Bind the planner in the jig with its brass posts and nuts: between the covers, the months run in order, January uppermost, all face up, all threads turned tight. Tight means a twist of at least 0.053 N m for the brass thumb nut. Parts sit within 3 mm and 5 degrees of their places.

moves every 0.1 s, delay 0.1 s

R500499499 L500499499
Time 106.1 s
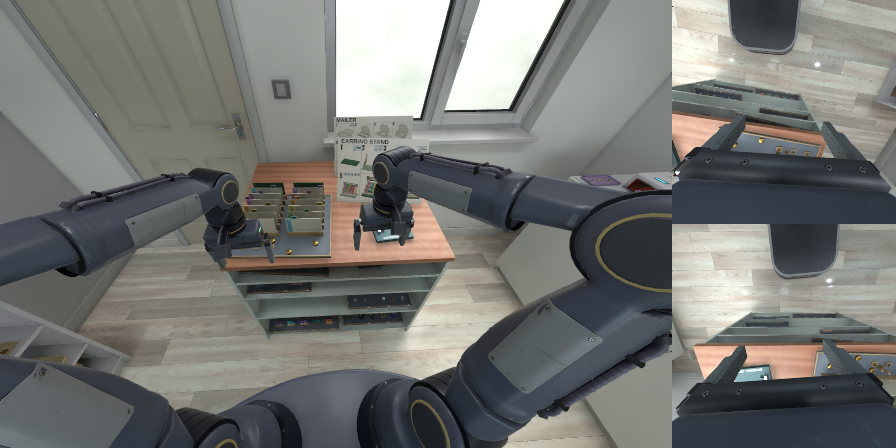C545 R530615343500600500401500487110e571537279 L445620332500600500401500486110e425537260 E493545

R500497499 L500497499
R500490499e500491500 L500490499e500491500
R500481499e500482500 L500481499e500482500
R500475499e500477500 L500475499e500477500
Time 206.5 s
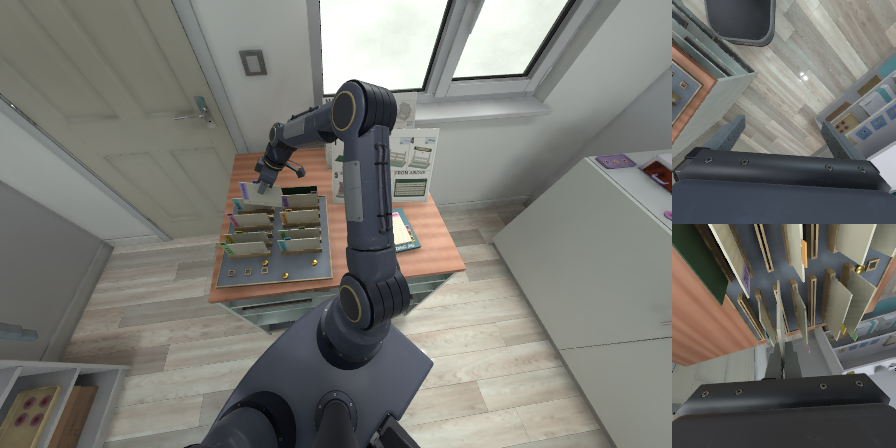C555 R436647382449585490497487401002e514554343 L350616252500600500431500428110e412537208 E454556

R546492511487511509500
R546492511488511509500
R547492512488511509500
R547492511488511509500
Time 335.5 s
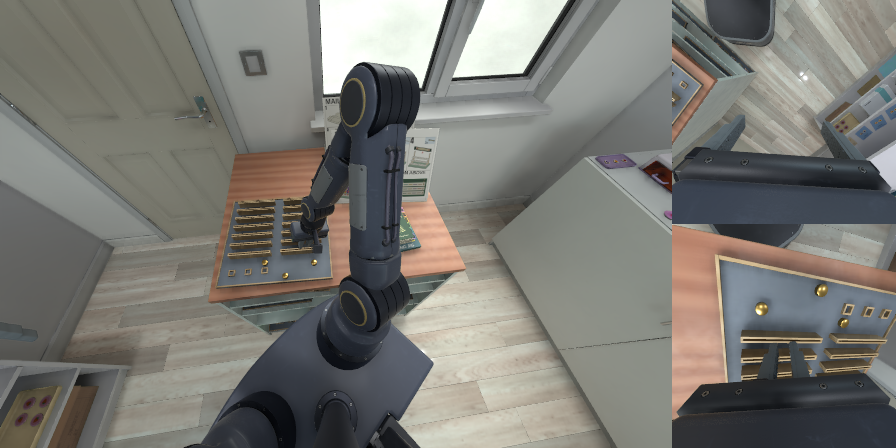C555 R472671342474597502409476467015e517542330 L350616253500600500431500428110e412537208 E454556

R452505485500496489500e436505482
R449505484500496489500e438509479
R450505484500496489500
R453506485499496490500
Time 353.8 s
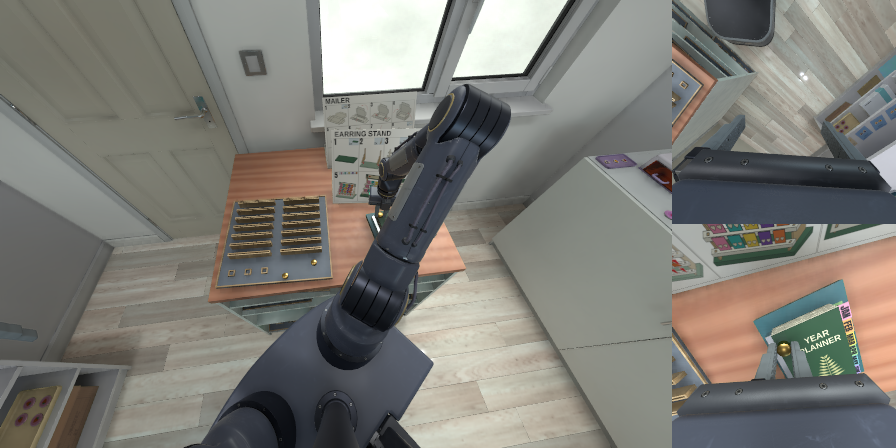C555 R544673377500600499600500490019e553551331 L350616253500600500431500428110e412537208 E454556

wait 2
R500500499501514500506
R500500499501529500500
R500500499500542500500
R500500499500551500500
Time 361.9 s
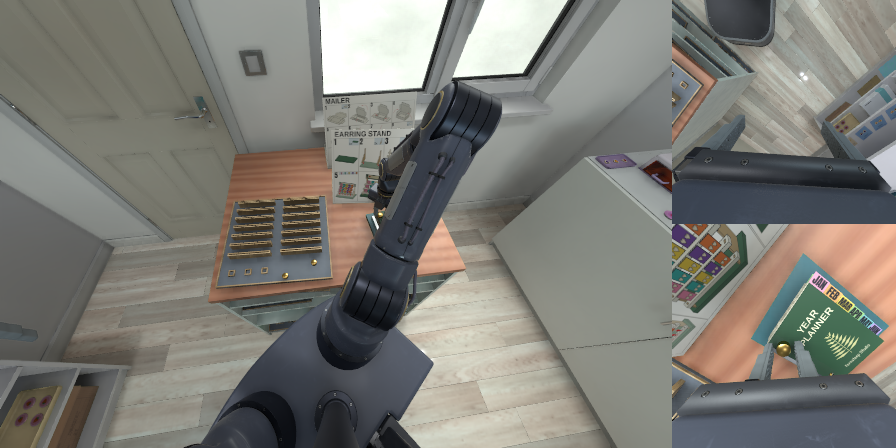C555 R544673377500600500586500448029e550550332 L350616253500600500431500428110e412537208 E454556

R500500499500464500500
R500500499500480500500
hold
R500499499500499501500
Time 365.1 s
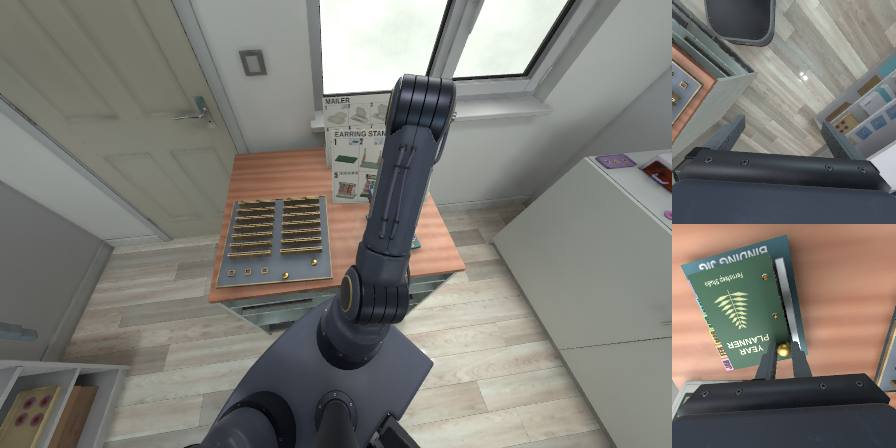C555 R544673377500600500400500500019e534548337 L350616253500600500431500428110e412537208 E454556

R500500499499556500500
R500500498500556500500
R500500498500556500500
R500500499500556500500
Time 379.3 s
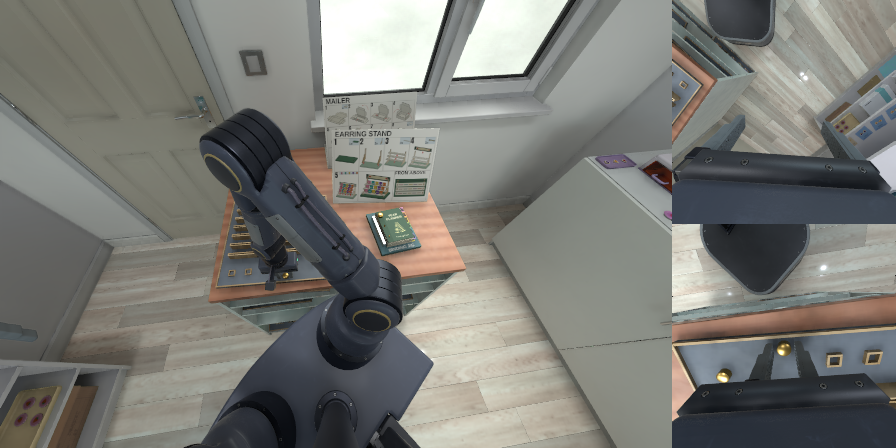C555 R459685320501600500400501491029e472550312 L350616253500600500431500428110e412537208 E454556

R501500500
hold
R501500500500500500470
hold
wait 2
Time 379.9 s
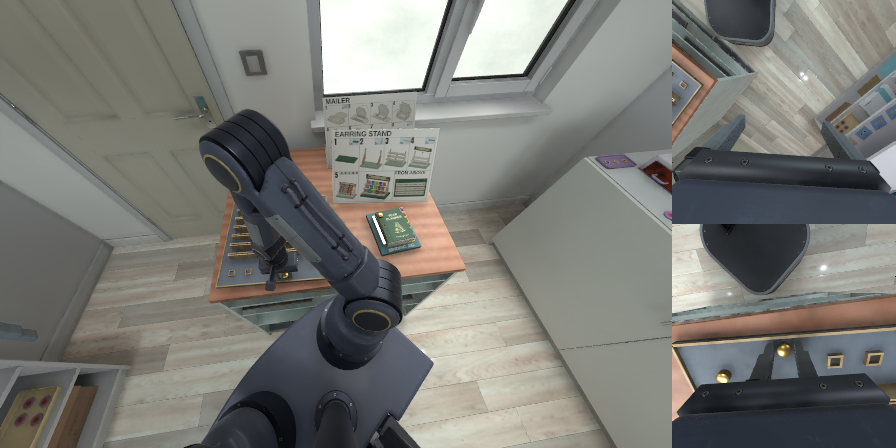C555 R459686320501600500400501491021e472550312 L350616253500600500431500428110e412537208 E454556

R501499500
hold
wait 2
R501490500
R503481501500499501500
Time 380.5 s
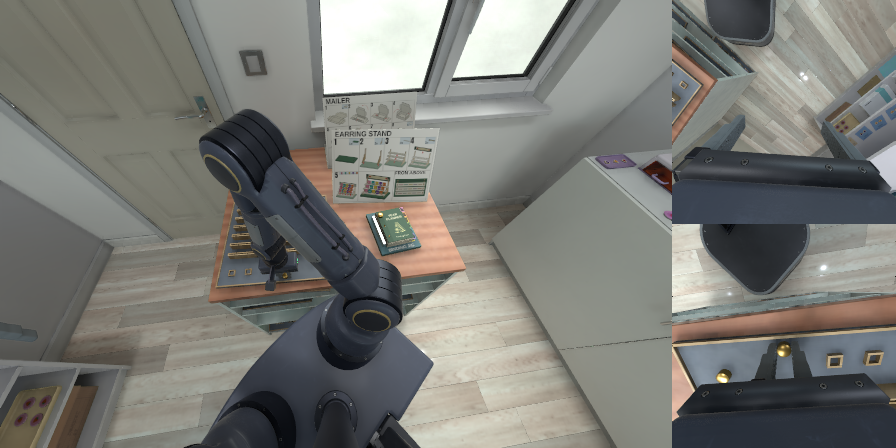C555 R459685320501600500400501491019e472550312 L350616253500600500431500428110e412537208 E454556

R511477504500495501500
R521479510500490500500
R533485516500486500500
R540492519500482500500
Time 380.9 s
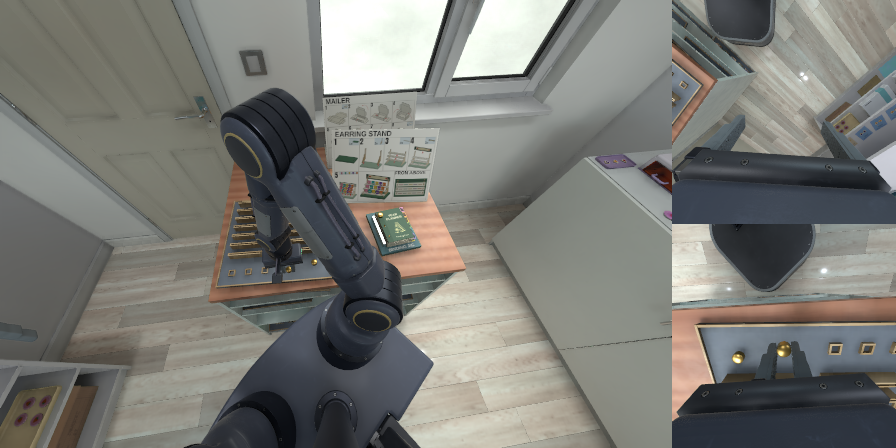C555 R463677323500600500401500483019e482543312 L350616253500600500431500428110e412537208 E454556

R543495521500481500500
R544495522500480499500
R543495521500480499500
R544495521500480500500
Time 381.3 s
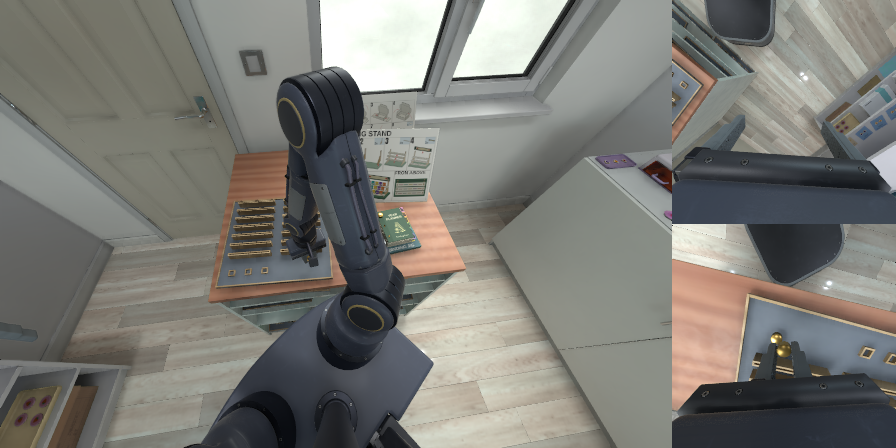C555 R480674331500600500410499457019e497540320 L350616253500600500431500428110e412537208 E454556

R544495521500480500500
R543495520501481500500
R543495521501481500500
R543495521500480500500
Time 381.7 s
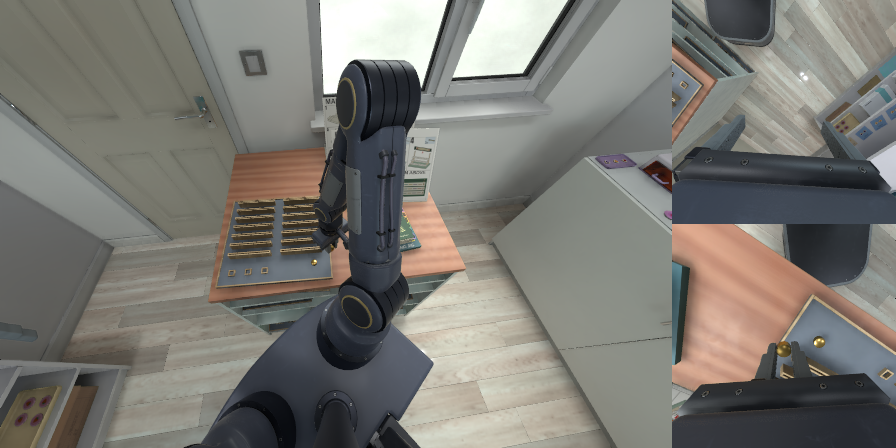C555 R500672341499600500428499431019e516539325 L350616253500600500431500428110e412537208 E454556

R544495521500480499500
R543495521500480499500
R544494521500480500500
R543494521500480500500
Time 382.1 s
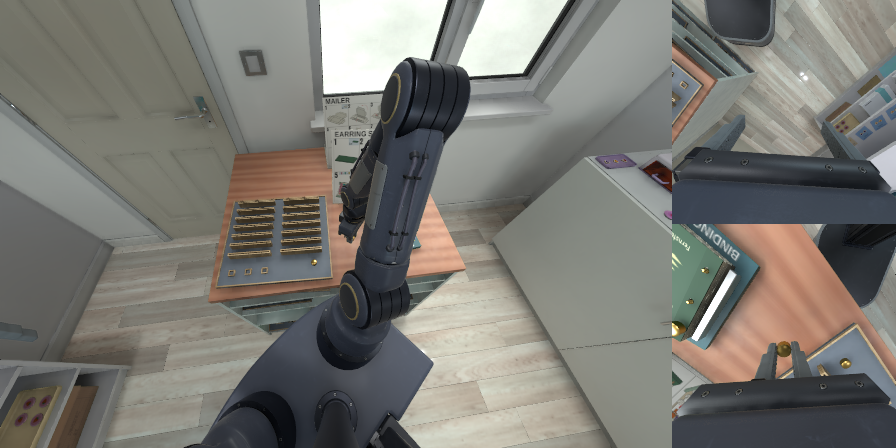C555 R516671349500600500448500415019e531539325 L350616253500600500431500428110e412537208 E454556

R544495521501480500500
R544495521501479500500
R543495521500479500500
R541496520500481500500
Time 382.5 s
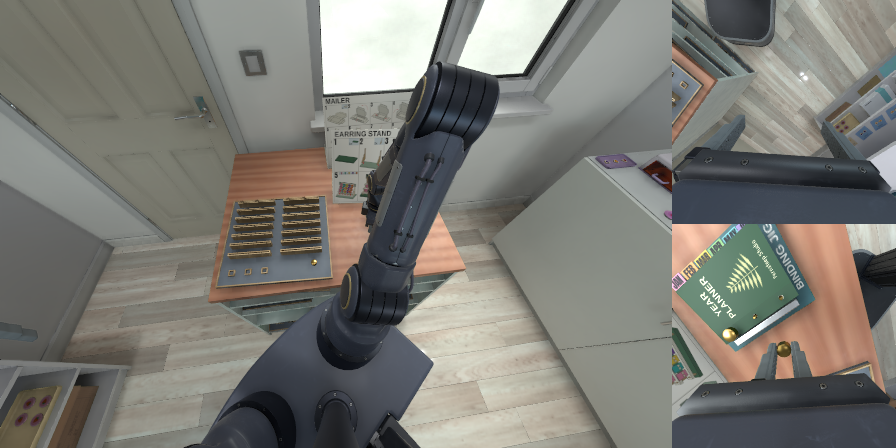C555 R536668360500600500478500402019e540540323 L350616253500600500431500428110e412537208 E454556

R531502514500486500500
R519508508501489500500
R507507503501484499500
R502502501500476500500
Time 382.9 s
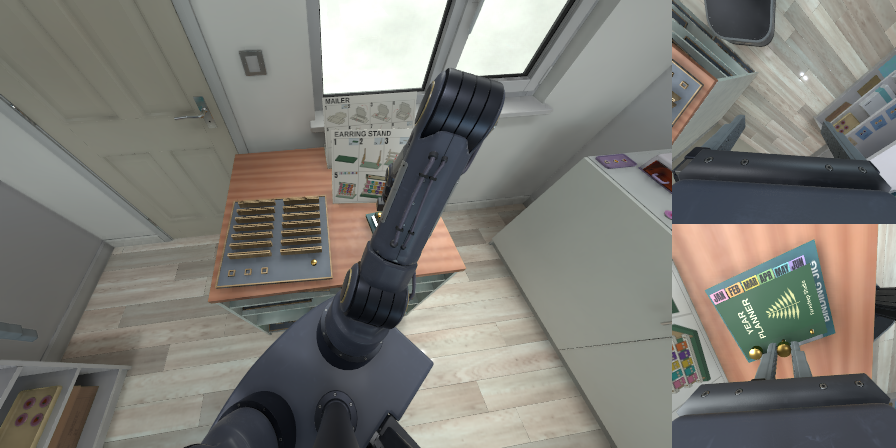C555 R547670365500600500499500400019e544543326 L350616253500600500431500428110e411537208 E454556

R500499499500465500500
R501499498500457500500
R501499498501454500500
R500499499500453500500
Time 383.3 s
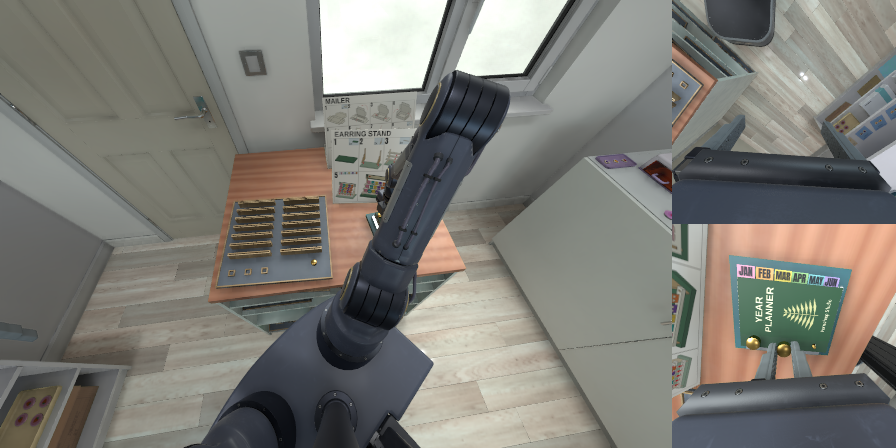C555 R547670365500600500550500413019e546544326 L350616253500600500431500428110e412537208 E454556

R500500499500454500500
R500500499500455500500
R500499499500461501500
R500499499500469501500
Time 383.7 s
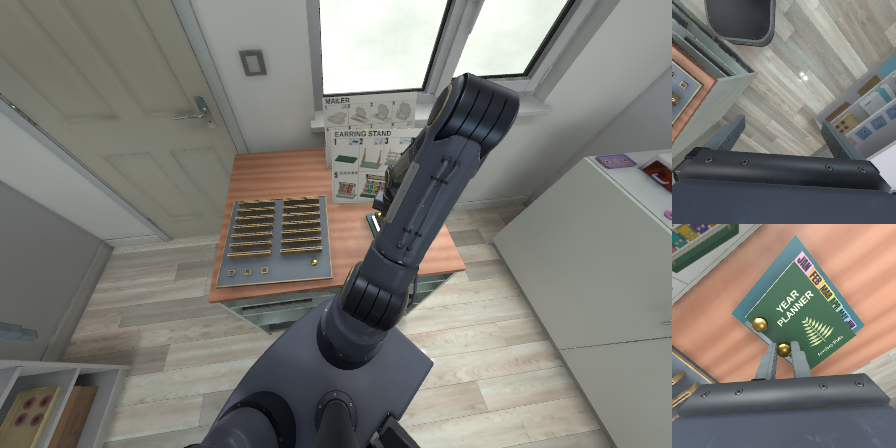C555 R547670365500600500593500462019e549545325 L350616253500600500431500428110e412537208 E454556

R501499500500482500500
hold
R500499499
hold
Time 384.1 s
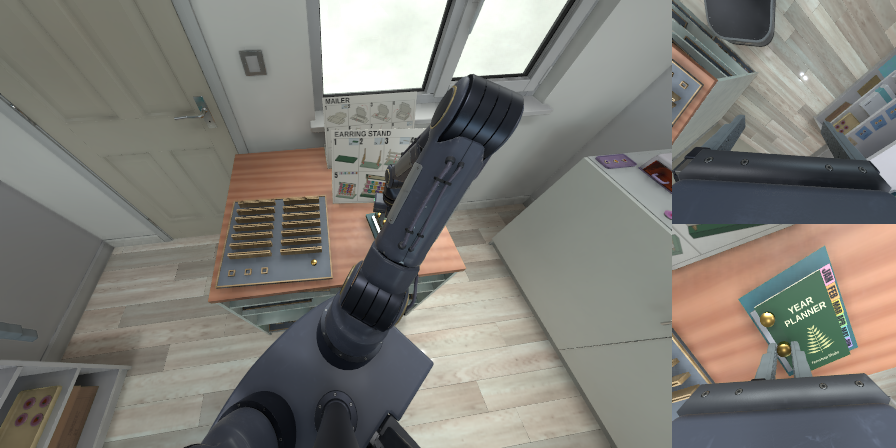C555 R547670366500600499599500484019e551545325 L350616253500600500431500428110e412537208 E454556

hold
hold
hold
R500499498
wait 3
R500502499
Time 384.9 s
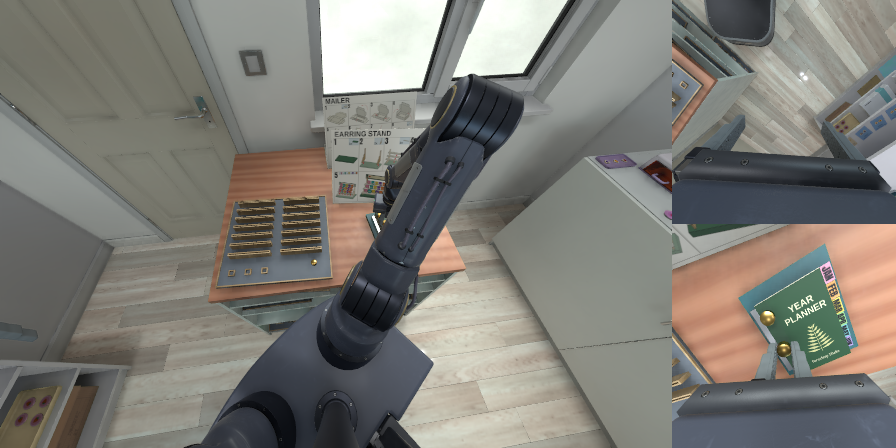C555 R547670365500600499599500483019e551545324 L350616253500600500431500428110e412537208 E454556

R500504499501499500500
R501506499
R501505500
R500504500
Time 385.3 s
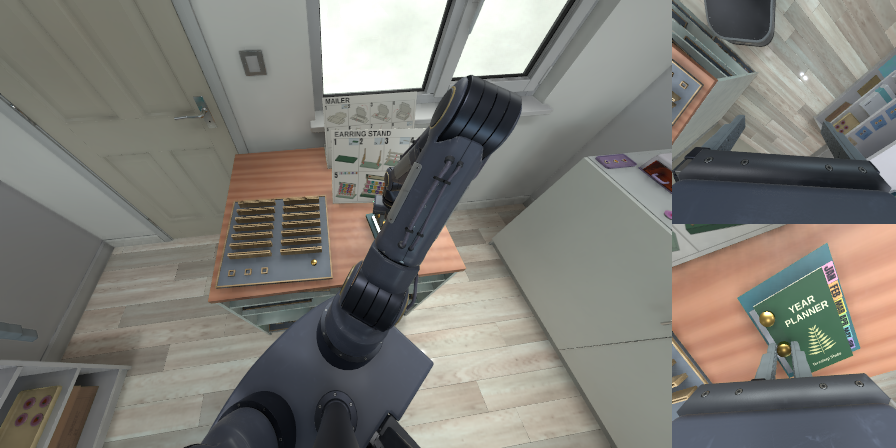C555 R547672365500600500599500484019e551545326 L350616253500600500431500428110e412537208 E454556

R500503499
hold
hold
hold
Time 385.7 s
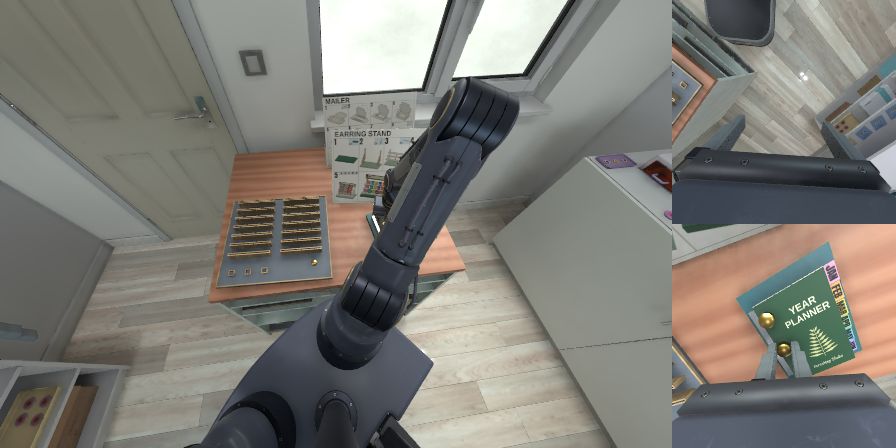C555 R547673365500600500599500484019e551546327 L350616253500600500431500428110e412537208 E454556

R500500499500514500506
R500500499500529500500
R501500499500543500500
R501500499500551500500
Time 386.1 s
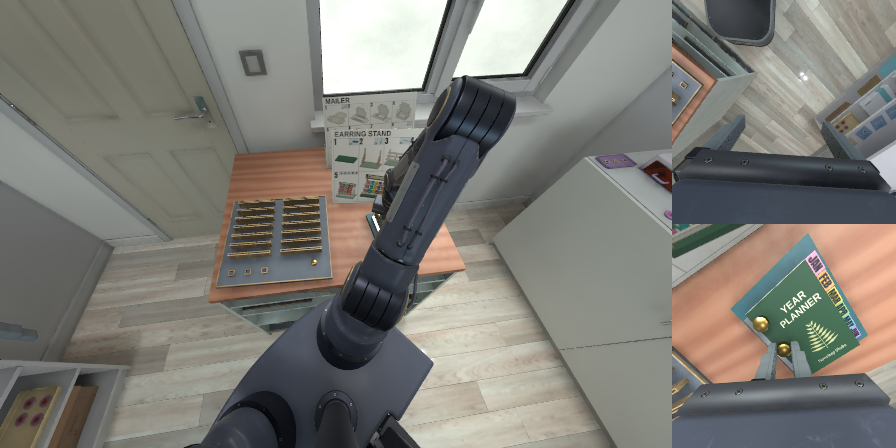C555 R547673365500600500594500465019e550546327 L350616253500600500431500428110e412537208 E454556

R501500499500555500500
R501500499500556500500
R501500499500556500500
R501500499500557500500
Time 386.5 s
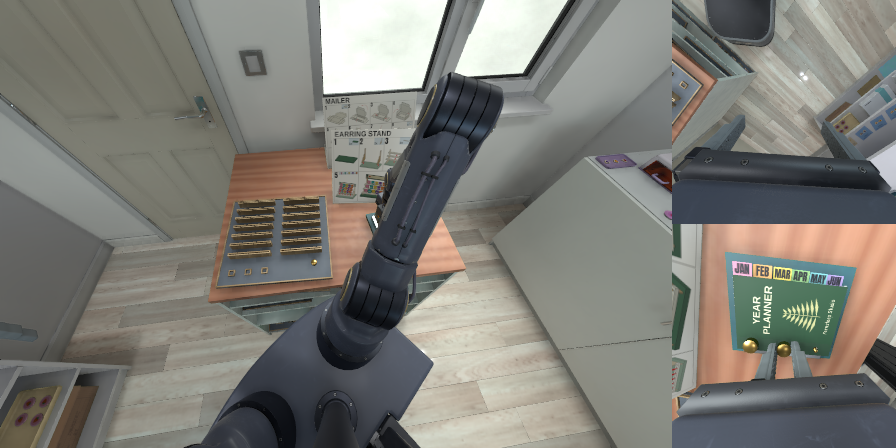C555 R547673365500600500532500405020e546545328 L350616253500600500431500428110e412537208 E454556

R501500499500555500500
R500500499499556500500
R500500498499556500500
R500500498500557500500
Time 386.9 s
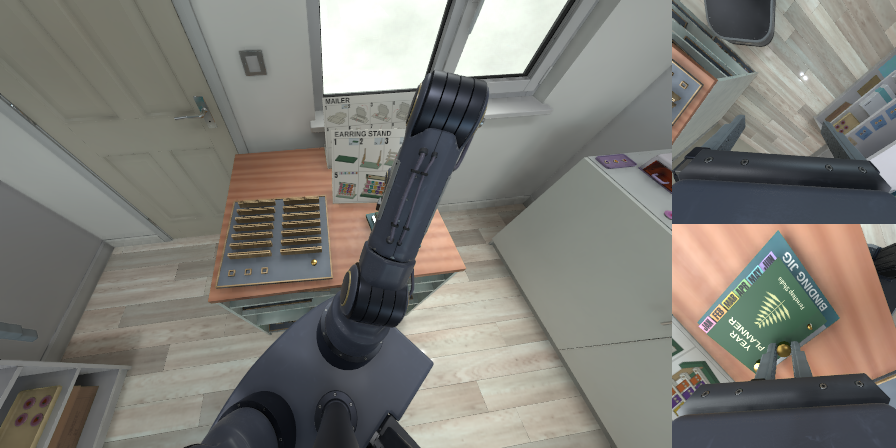C555 R547673365500600500453500412020e542545330 L350616253500600500431500428110e412537208 E454556

R500500498500557500500
R500500498499557500500
R500500499499556500500
R500500499500557500500
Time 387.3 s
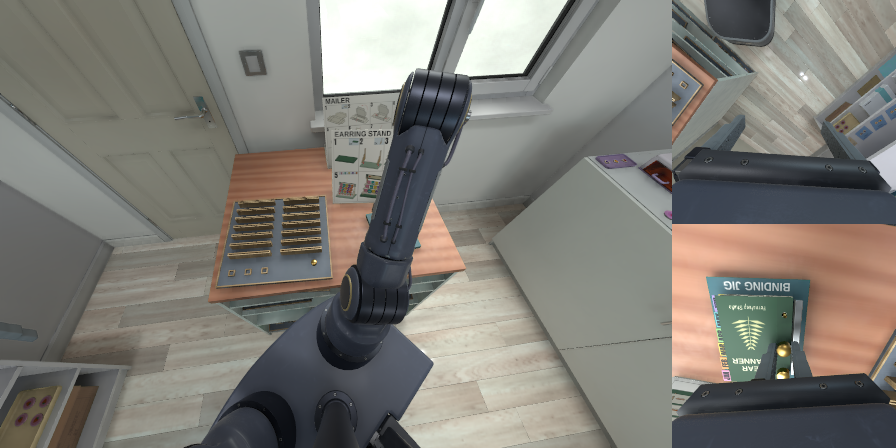C555 R547673365500600500403500475020e537545331 L350616253500600500431500428110e412537208 E454556

R500500498500556500500
R500500499500556500500
R500500499500556500500
R500500499500555500500
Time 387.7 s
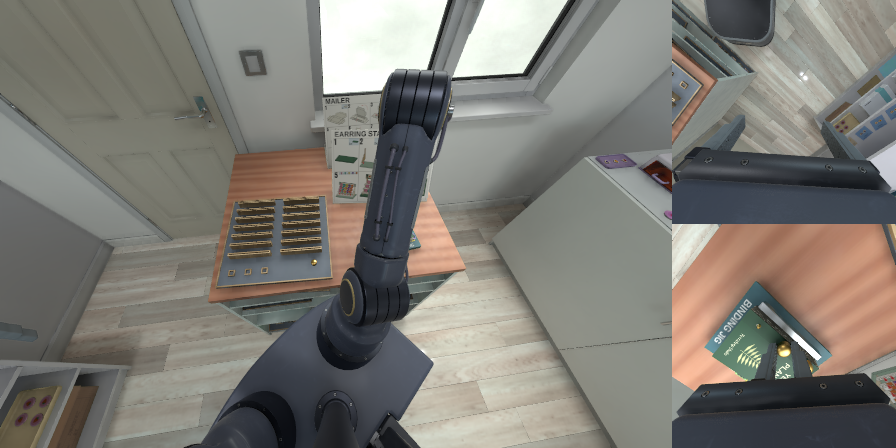C555 R547673365500600500411500546020e531545333 L350616253500600500431500428110e412537208 E454556

R500500499500557501500
R500500499500557501500
R500500499500557500500e477506509
R500500499499557500500
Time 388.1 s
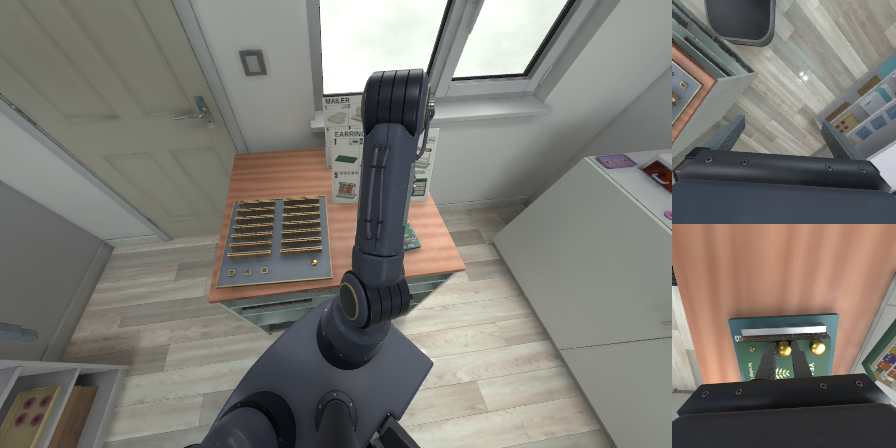C555 R547673365500600500483500598020e525546335 L350616253500600500431500428110e412537208 E454556

R500500499500556500500
R501500499500556500500
R501500499500557500500
R501500499500556500500
